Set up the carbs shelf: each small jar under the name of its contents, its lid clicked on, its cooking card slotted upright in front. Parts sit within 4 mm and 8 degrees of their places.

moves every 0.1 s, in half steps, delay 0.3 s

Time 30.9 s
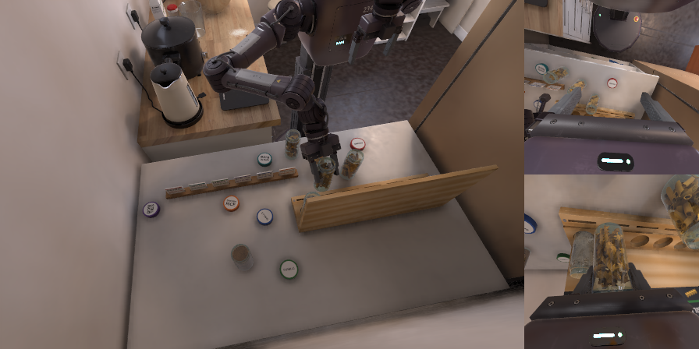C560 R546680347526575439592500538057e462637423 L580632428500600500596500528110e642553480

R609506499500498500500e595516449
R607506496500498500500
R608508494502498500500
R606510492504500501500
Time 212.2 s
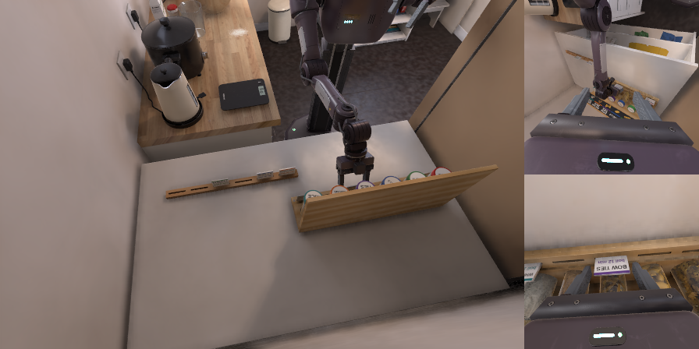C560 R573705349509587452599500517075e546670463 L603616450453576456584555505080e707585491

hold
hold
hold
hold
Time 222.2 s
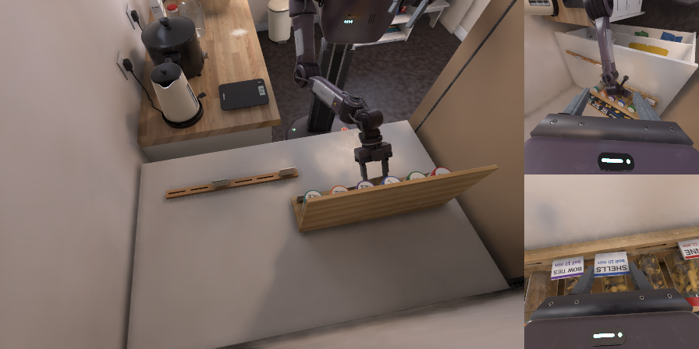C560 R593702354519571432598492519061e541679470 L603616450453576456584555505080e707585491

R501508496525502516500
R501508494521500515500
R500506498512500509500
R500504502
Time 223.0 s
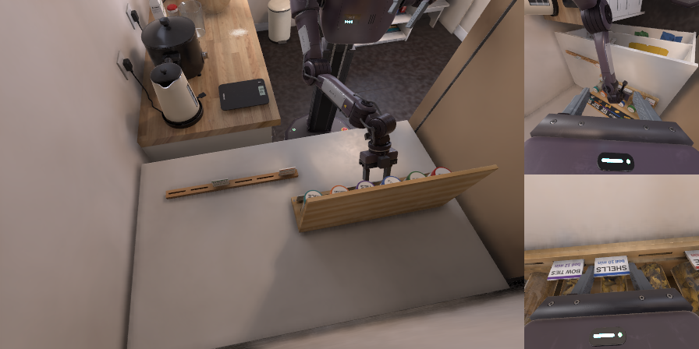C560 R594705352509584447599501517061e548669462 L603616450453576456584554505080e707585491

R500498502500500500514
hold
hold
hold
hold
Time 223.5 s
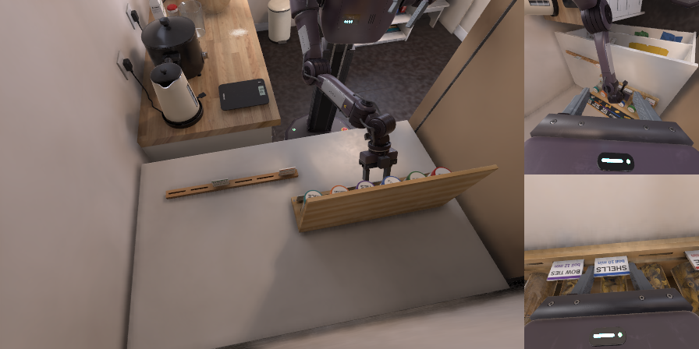C560 R594705352509584447599500517061e548669462 L603616450453576456584555505080e707585491

hold
hold
hold
hold
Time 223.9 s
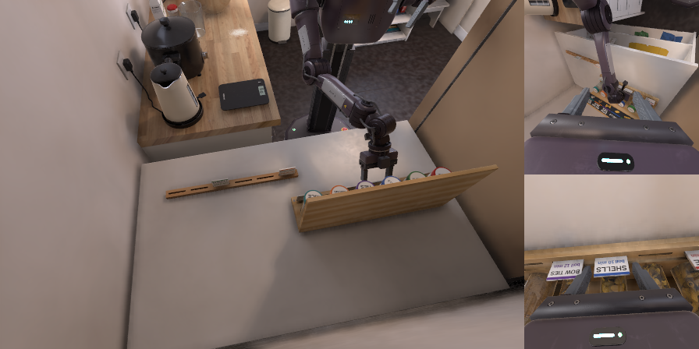C560 R594706352509584447599500517075e548669462 L603616450453576456584555505080e707585491

hold
hold
hold
hold
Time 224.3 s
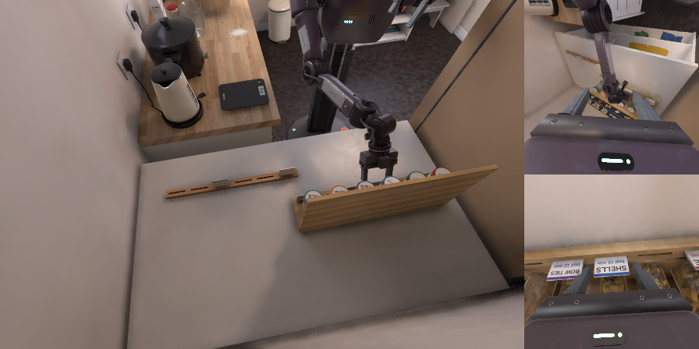C560 R594705352509584447599500517075e548669462 L603616450453576456584555505080e707585491

hold
hold
R496486509
R492474517
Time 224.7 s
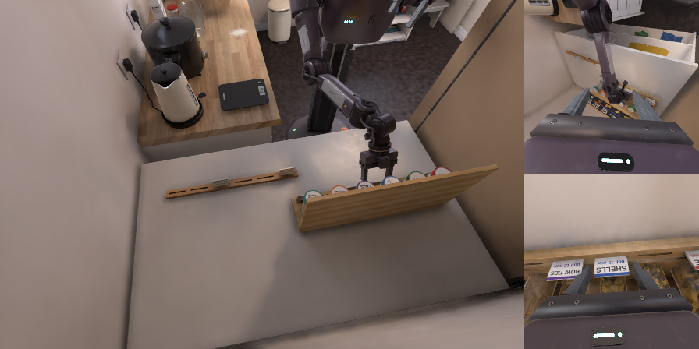C560 R594705352509584447599500517075e548669462 L603616450453576456584555505080e707585491

R479466524
R459464530
R429474526
R406488521
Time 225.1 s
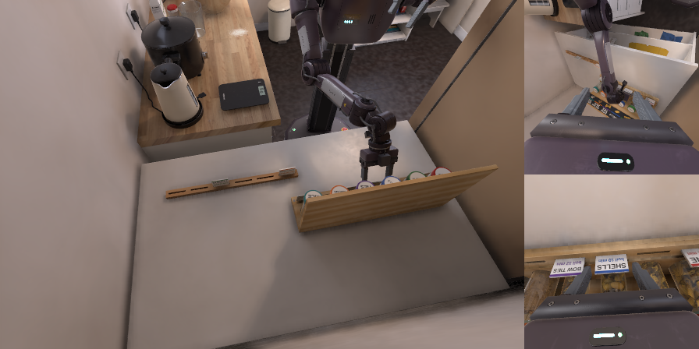C560 R593703354509584447599500517075e547670463 L603616450453576456584555505080e707585491

R396494519
R394494518
R393494520
R393494522
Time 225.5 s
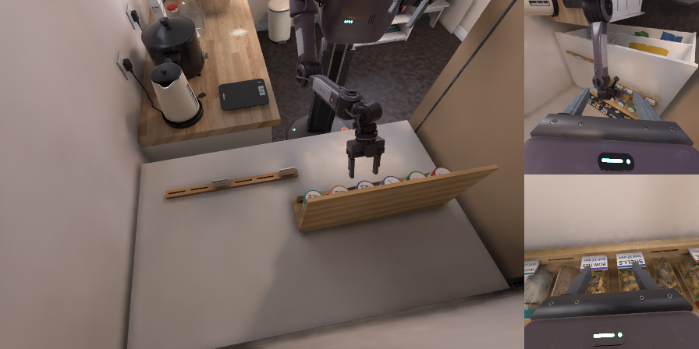C560 R579697359509584446599500517075e541677468 L603616450453576456584555505080e707585491

R394496526
R396496529
R395496531
R396496535
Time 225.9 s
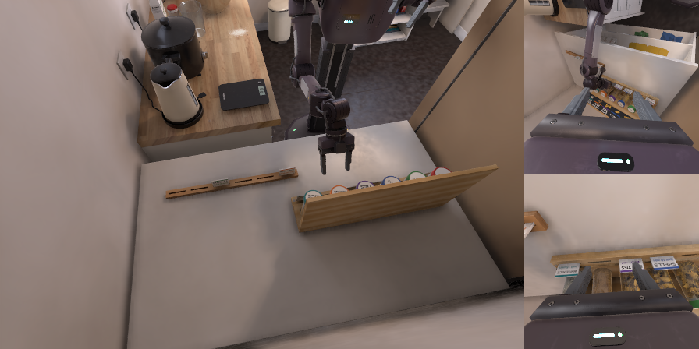C560 R555696363509584446599500517075e537683475 L603616450453576456584555505080e707585491

R401498540500502500500
R408498540
R430500532
R454500523500500500500
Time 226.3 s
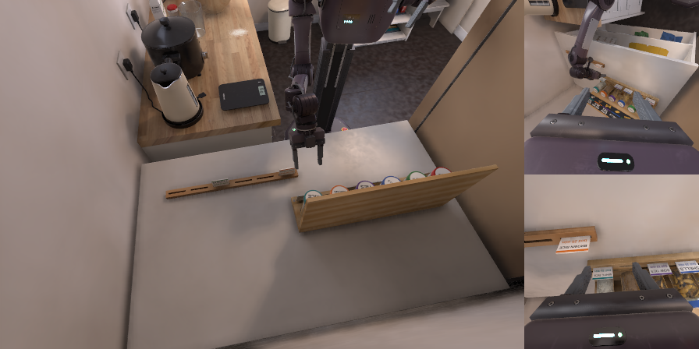C560 R532696369509584446599500517075e538686479 L603616450453576456584554505080e707585491

R479498512
hold
hold
hold
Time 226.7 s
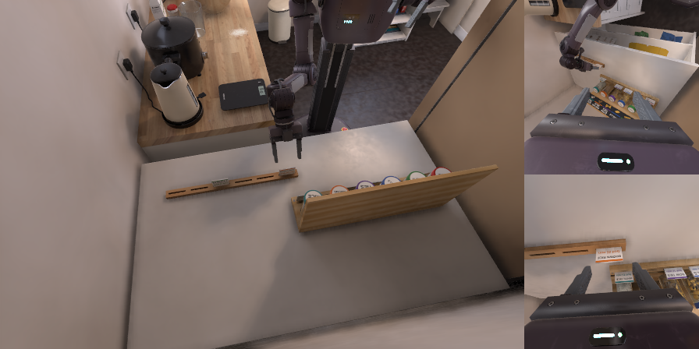C560 R516696376509584446599500517075e541686479 L603616450453576456584554505080e707585491

hold
hold
hold
hold
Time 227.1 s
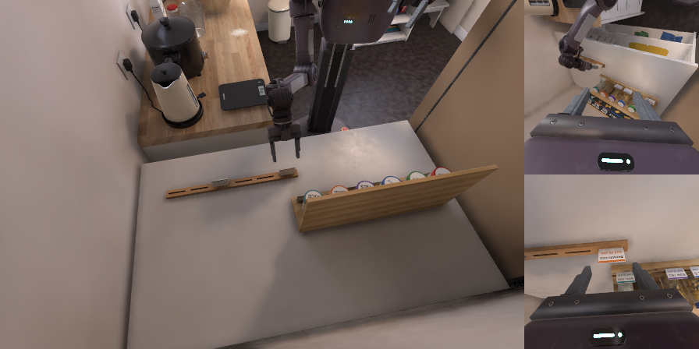C560 R515696376509584446599500516075e541686479 L603616450453576456584554505080e707585491

R499510494
R501524484
R503538476
R504546472
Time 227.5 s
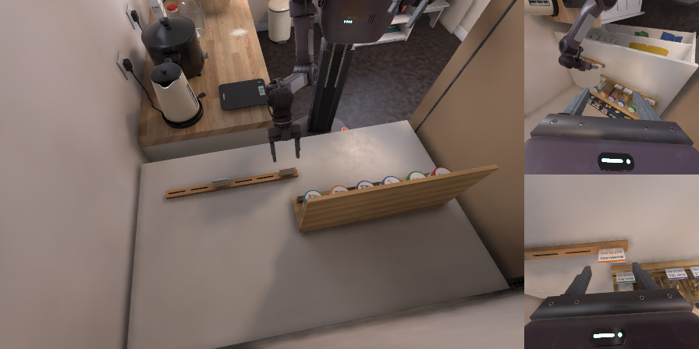C560 R515696376509584446599500516075e541686479 L603616450453576456584554505080e707585491

R502536480
R500520490e478498497
Re484498497
R502498500
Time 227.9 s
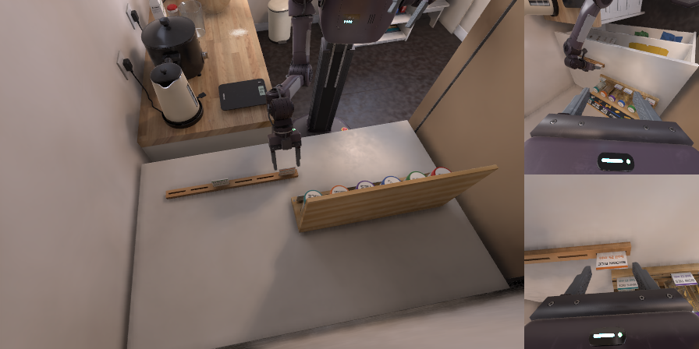C560 R516704371509584446599500516075e535687480 L603616450453576456584554505080e707585491

R502498502
R500498502500500500482
hold
hold
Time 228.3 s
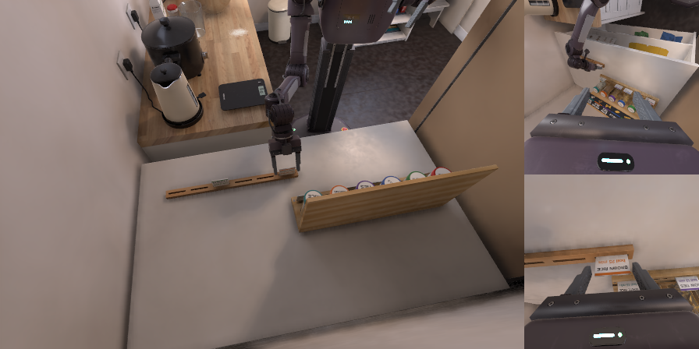C560 R516707369509584446599500516075e532687480 L603616450453576456584554505080e707585491

hold
hold
hold
hold
hold
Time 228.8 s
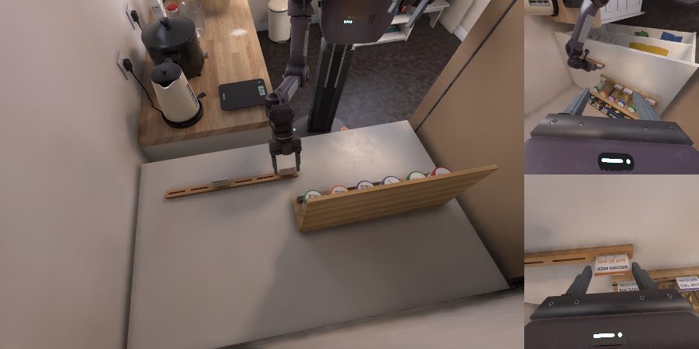C560 R516707369509584446599500516066e532687480 L603616450453576456584554505080e707585491

R500498502500500500495
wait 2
R500492502
R502486502
R506478499
R511470494498500498500
R528468483495500497500
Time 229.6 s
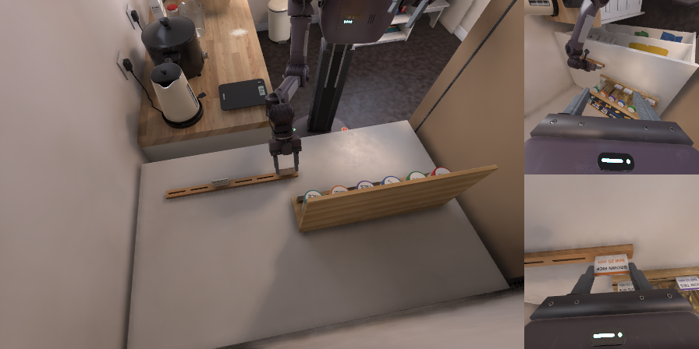C560 R516706369509584446599500516061e532687480 L603616450453576456584554505080e707585491

R545470473493500496500
R561478462489500494500
R578484451486498491500
R585494447486498491500
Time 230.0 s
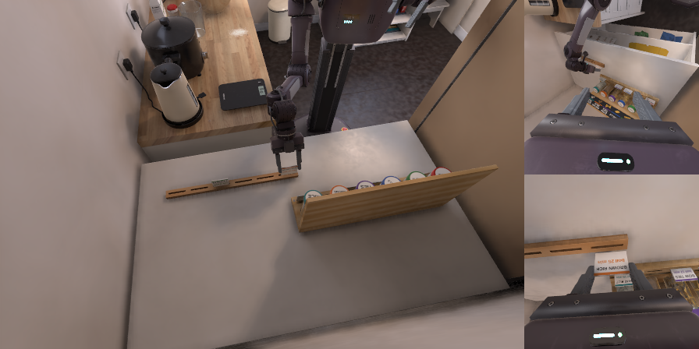C560 R519701367510583445599499516061e534685477 L603616450453576456584554505080e707585491

R585498447486498491500
R573502454487498493500
R561504464489500494500
R542504476491500496500
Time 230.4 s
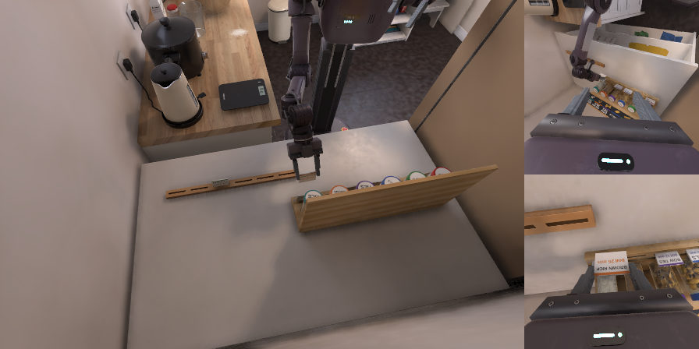C560 R536698357515577438598495517061e535683475 L603616450453576456584554505080e707585491

R526502485
hold
R502498500498500498500
hold
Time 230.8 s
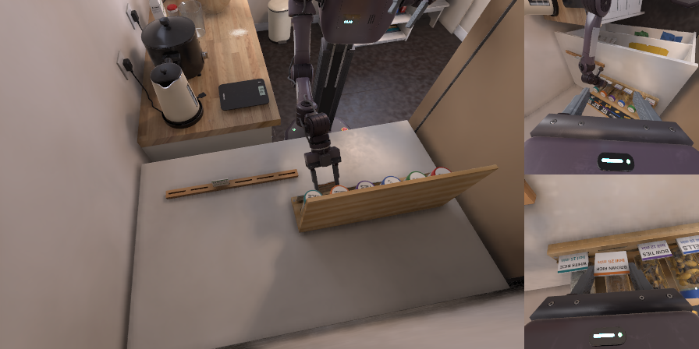C560 R550699348519571432598492518061e536681472 L603616450453576456584554505080e707585491

R499500504500500500500
hold
R498502502
R498506500
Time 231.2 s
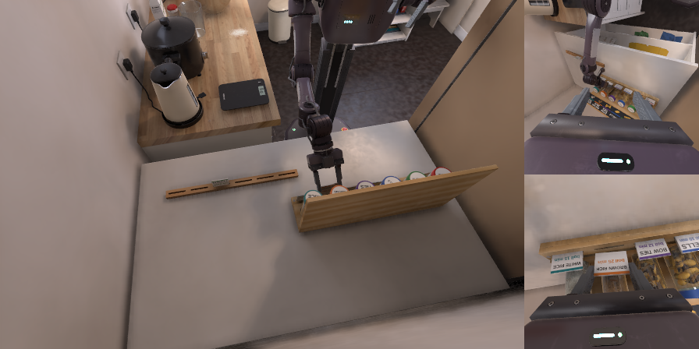C560 R551699347519570431598491519061e536681472 L603616450453576456584554505080e707585491

R500508500502498500500
R500508502
R500506502500500500500
R497504503
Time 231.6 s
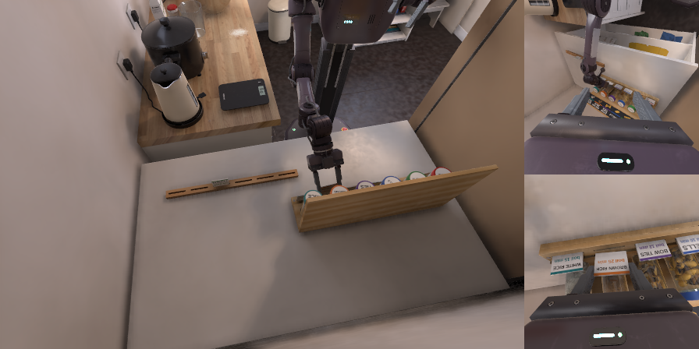C560 R551700347519570432598491519061e536681472 L603616450453576456584554505080e707585491

R497502505
R496504507
R496504507
R495502505503500503500
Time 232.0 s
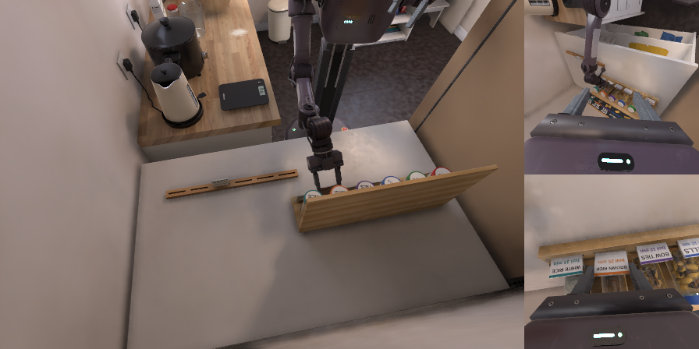C560 R551701346519571432598492519061e536681472 L603616450453576456584554505080e707585491

R498504502514502509500
R498508498522502513500
R501508494524500513500
R503508495522500513500
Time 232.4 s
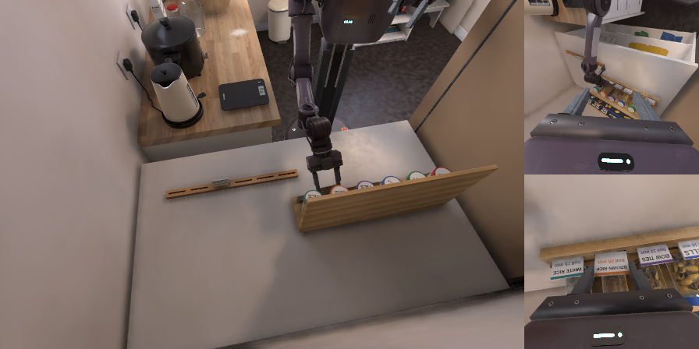C560 R551702347519571432598492519061e535681472 L603616450453576456584554505080e707585491

R503504497512500509500
R502504500
hold
hold
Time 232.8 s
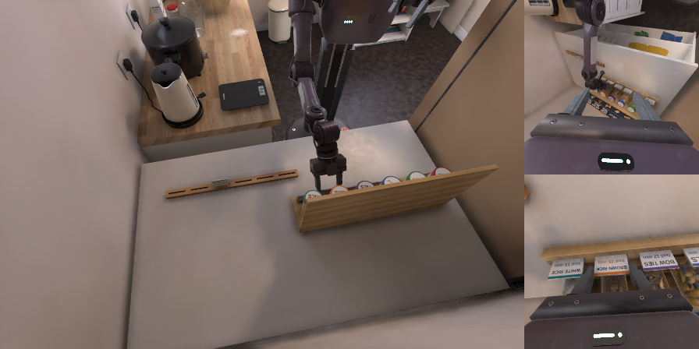C560 R552705345510583445598499518061e535673464 L603616450453576456584555505080e707585491

hold
hold
hold
R500498502500500500514
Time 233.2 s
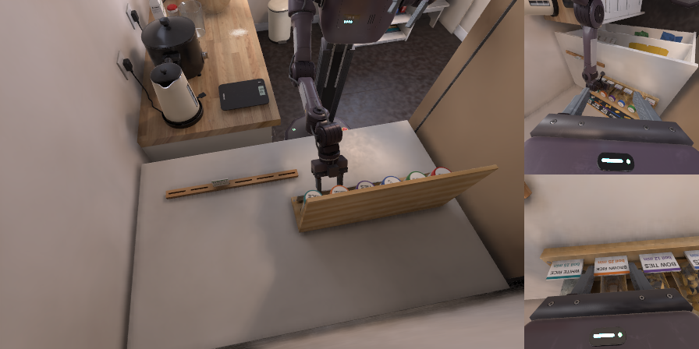C560 R552705345509584447598500517061e535672463 L603616450453576456584554505080e707585491

hold
hold
hold
hold
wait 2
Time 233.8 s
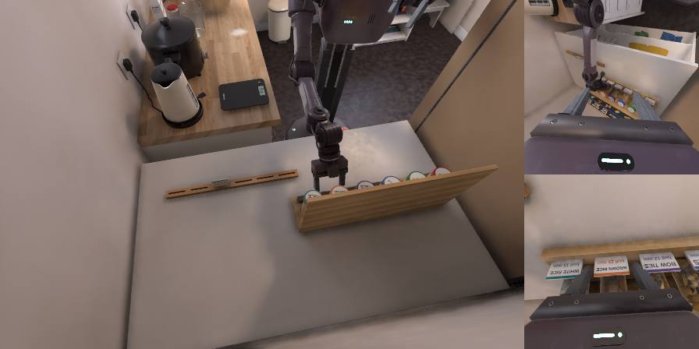C560 R552705345509584447598500517075e535672463 L603616450453576456584554505080e707585491

hold
hold
R497480514
R490462527
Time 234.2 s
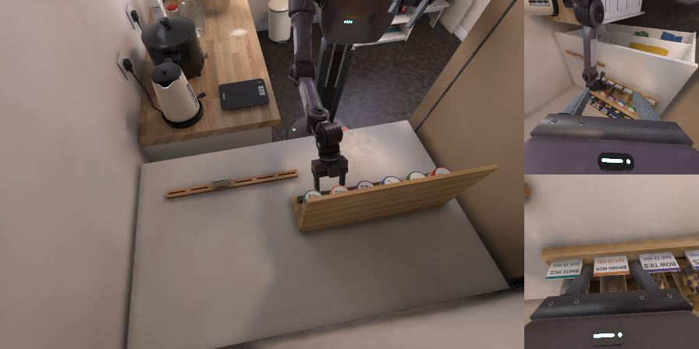C560 R552705345509584447598500517075e535672463 L603616450453576456584554505080e707585491

R466460534
R439466536
R415478533
R400486528
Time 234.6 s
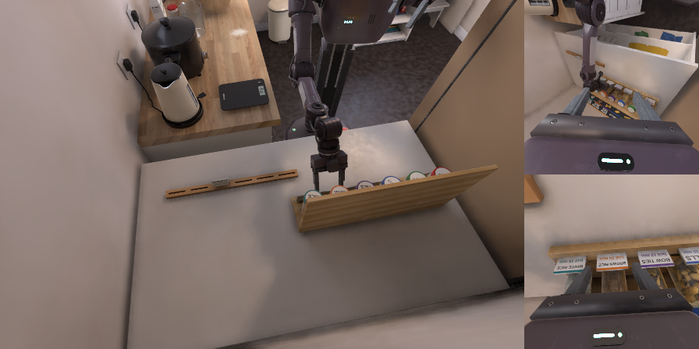C560 R550700349509584447598500518075e535674465 L603616450453576456584554505080e707585491

R395490525
R393492524498500500500
R393492524
R395494525498502500500
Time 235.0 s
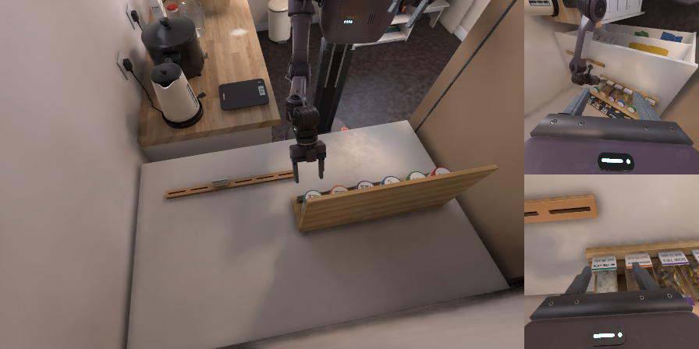C560 R531696355509584447598500518075e533678468 L603616450453576456584554505080e707585491

R395494521
R394496518496500499500
R392498518
R392500518496500499500
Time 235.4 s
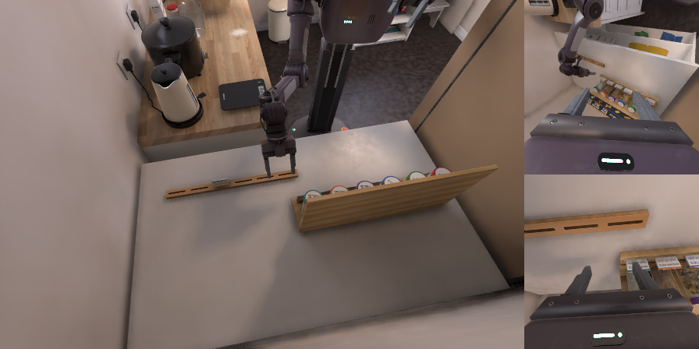C560 R507695360510583445599500517075e529678469 L603616450453576456584554505080e707585491

R394500518494502501500
R396502519492502500500
R396504519492500498500
R398506517492500498500
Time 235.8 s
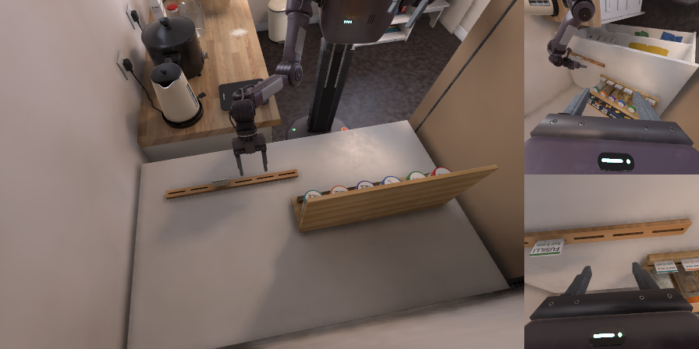C560 R483695363510581443599499517075e521674466 L603616450453576456584554505080e707585491

R409506515490502500500
R428506513492502500500
R461502508
hold
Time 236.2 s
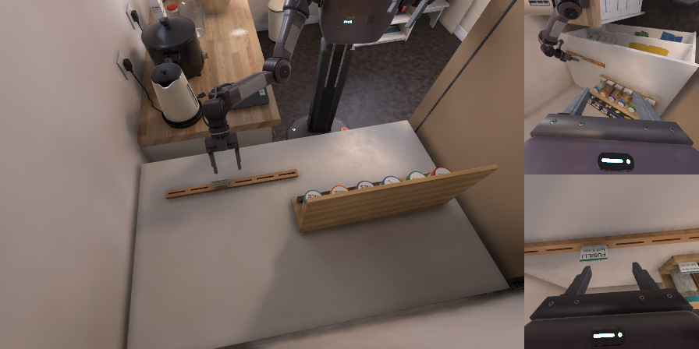C560 R459696366511577438599499517075e509669466 L603616450453576456584554505080e707585491

R503498503
hold
hold
R502498502498500500500
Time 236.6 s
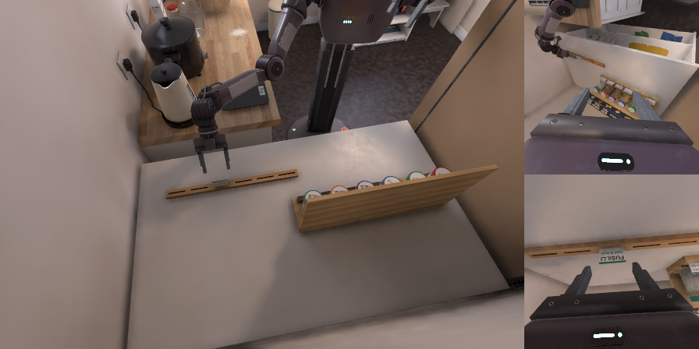C560 R452697367511576436599500516075e503666467 L602616450453576456584554505080e707585491

R502504498
R504514489
R507524477
R509536467
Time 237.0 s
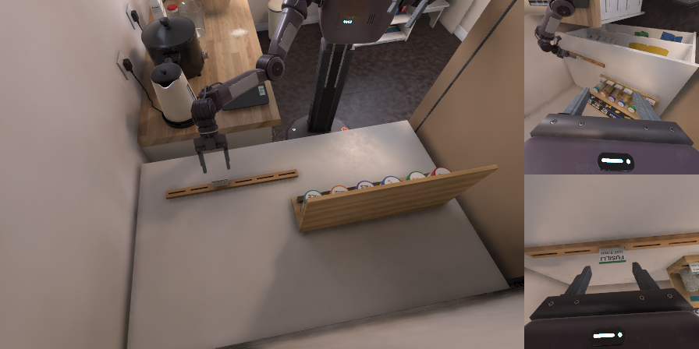C560 R452698367511575435599500516075e503666467 L603616450453576456584554505080e707585491

R509536469
R506524481
R504508493
hold
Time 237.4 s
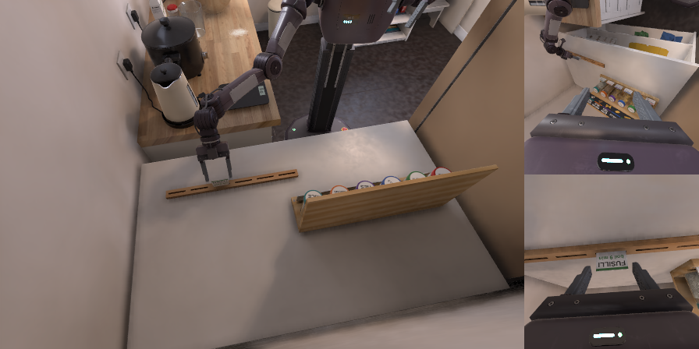C560 R453705361511575435599500517075e500664467 L603616450453576456584554505080e707585491

hold
R503498503500500500482
hold
hold
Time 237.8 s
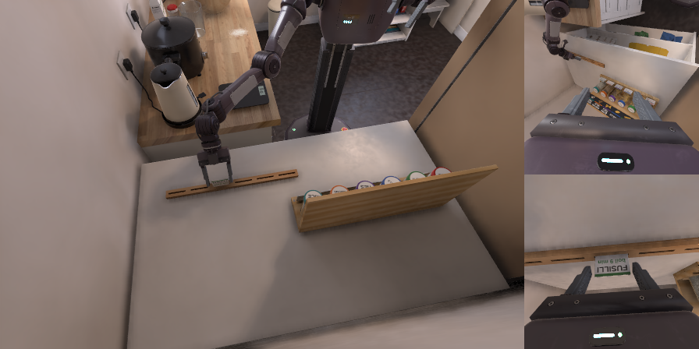C560 R453707359511575435599500516075e499661466 L603616450453576456584554505080e707585491

hold
hold
hold
R503496503500500500495
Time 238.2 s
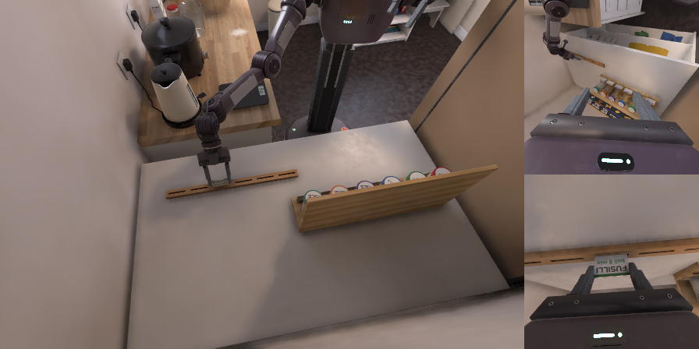C560 R453707359511575435599500516061e499661466 L603616450453576456584554505080e707585491

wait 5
R505496503
hold
hold
hold
R503490505
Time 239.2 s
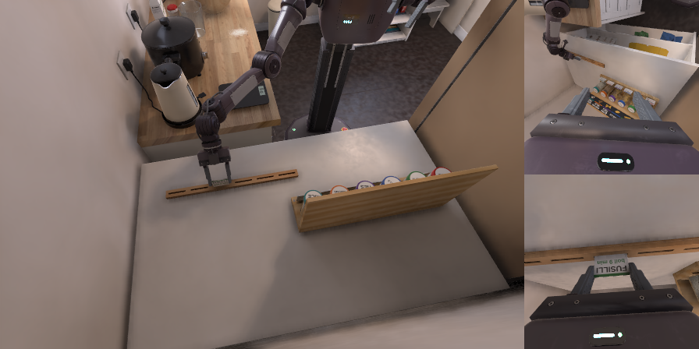C560 R454707359511575435599500516061e499661466 L603616450453576456584554505080e707585491

R503484505
R509476504
R515468505
R533464509498498500500
R551460511
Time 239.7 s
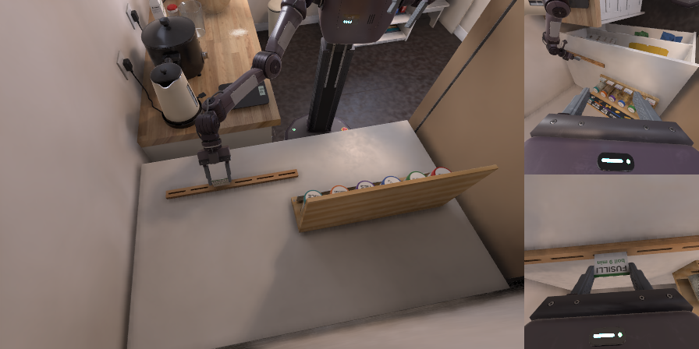C560 R454706359511575435599500516061e500662466 L603616450453576456584554505080e707585491

R572466517500498498500
R587470523500498498500
R597472527
R602474528500500498500
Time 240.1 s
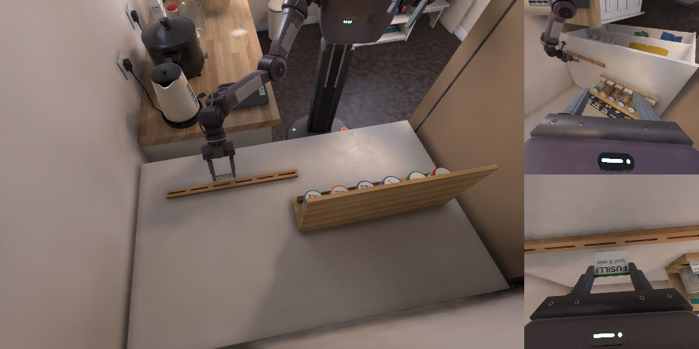C560 R460698360511575435599500517061e506667466 L603616450453577456584554505080e707585491

R604476528501502496500
R604476530501504496500
R604476530500506498500
R604476528502508498500
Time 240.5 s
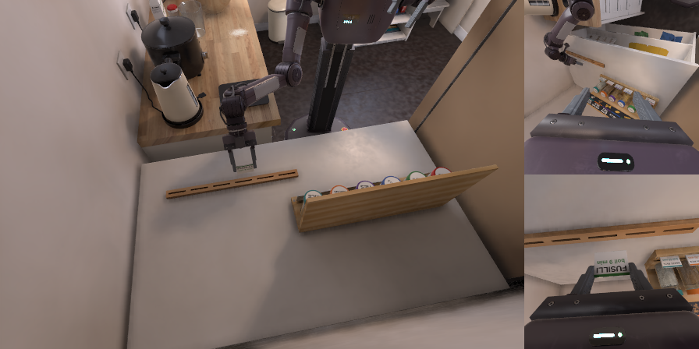C560 R481692366512575435599499517061e523676468 L603616450453577456584554505080e707585491

R602476528503510497500
R603478526503510497500
R603480524502510498500
R601482524500510498500
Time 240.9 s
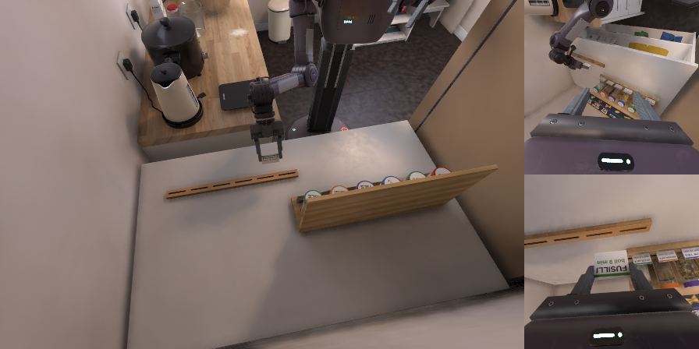C560 R504687372510575435599497512061e540683474 L603616450453576456584554505080e707585491

R602486522500510498500
R603488516500508498500
R604490510499508496500
R605494506499508496500
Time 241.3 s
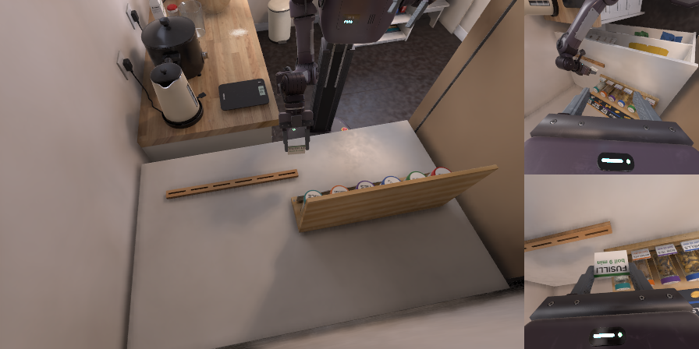C560 R527683378505576435600496503061e542689484 L603616450453576456584554505080e707585491

R606500502497506497500
R605504496
R605508488495500497500
R604512481492498498500
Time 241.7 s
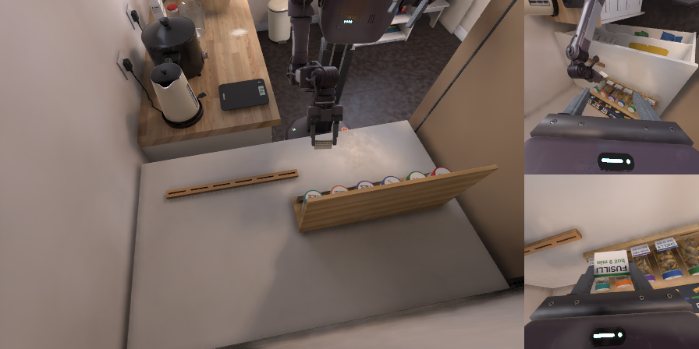C560 R550681380502576435600494496061e534691487 L603616450453576456584554505080e707585491

R602520475492494498500
R599524468490492498500
R596526461488488497500
R593530456488484499500
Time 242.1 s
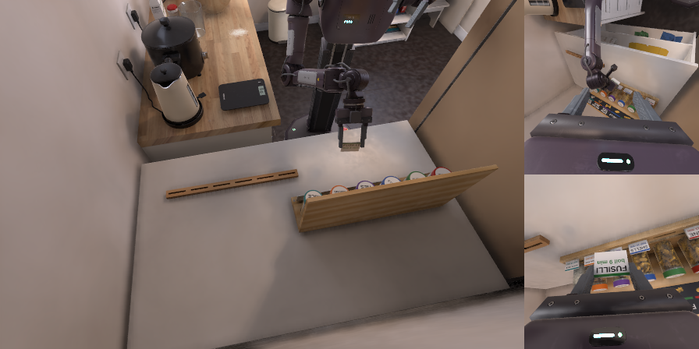C560 R574683378502573432600493494061e527686479 L603616450453576456584554505080e707585491

R590532454488482499500e525464458
R584532452486482497500
R568528457488482497500
R554522467490484498500
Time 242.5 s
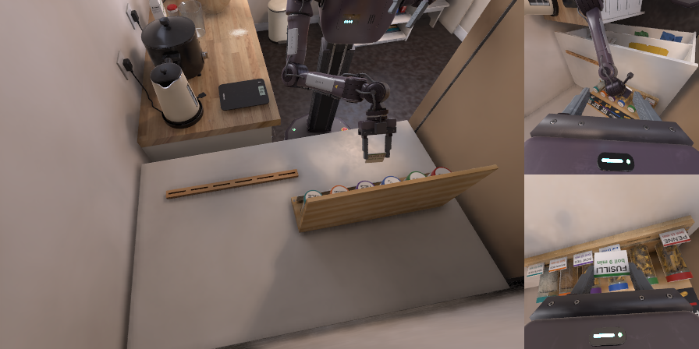C560 R596690369507568427600492503061e529679470 L603616450453576456584554505080e707585491

R538514477492488498500
R523508487494492499500
R511502494
hold
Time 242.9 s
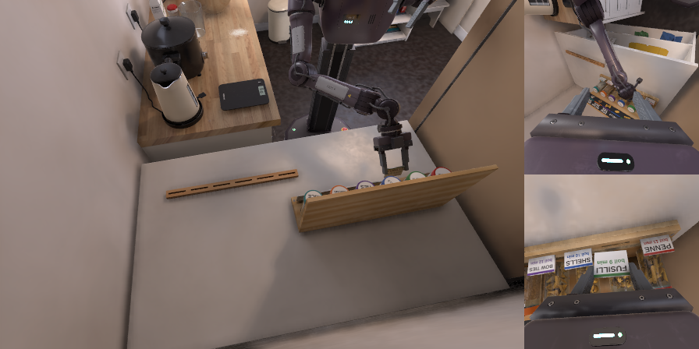C560 R611698360517562423598492515061e536673464 L603616450453576456584554505080e707585491

hold
hold
hold
hold
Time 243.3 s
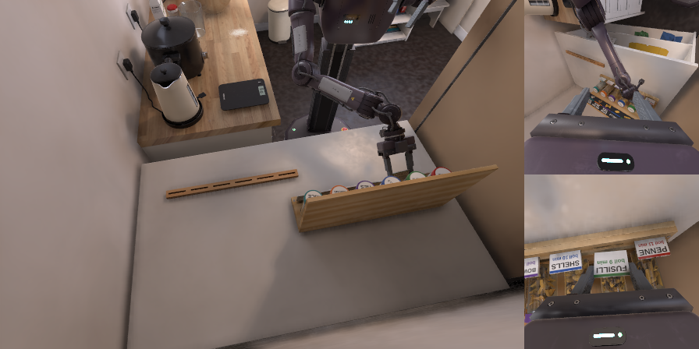C560 R615699358520560422598492519061e538672463 L603616450453576456584554505080e707585491

R496500501
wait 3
R497502503498500500500
R495506503494500499500
R496508501
R498506502
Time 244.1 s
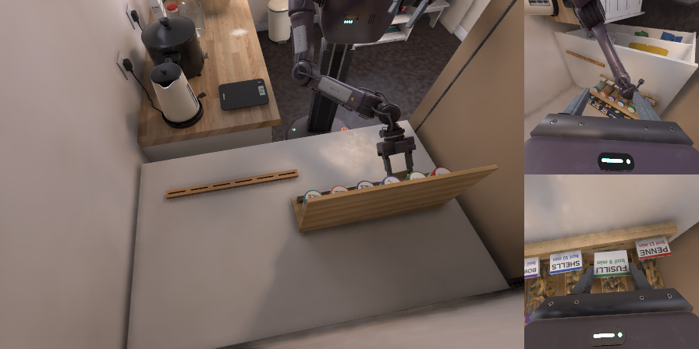C560 R615699357520560422598492519061e538672463 L603616450453576456584555505080e707585491

R499506504
R499504504
R497502505
R496500507
